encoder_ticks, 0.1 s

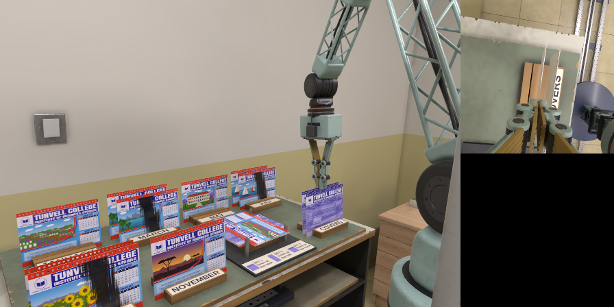R joints 24 23 126 -4 36 69, 527 -232 171, -10 0 -100, -100 0 10, 0. Torso joints 157. Camera -147 731 498, 76 -62 -20, -63 -78 2
2317,2309,3478,2006,2463,2838,0,157

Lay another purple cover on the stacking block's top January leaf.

2317,2302,3474,2007,2474,2837,0,157
